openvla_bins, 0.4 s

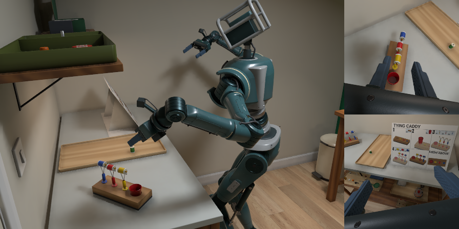R 119 -384 1827, -74 60 -31, -61 -41 68, 110. L -123 86 988, -64 49 60, 50 -32 80, 38. Base. Camera 1536, -4 -93 -36

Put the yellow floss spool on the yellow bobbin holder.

128 128 128 128 128 128 255 130 124 126 128 128 128 87 128 128 128
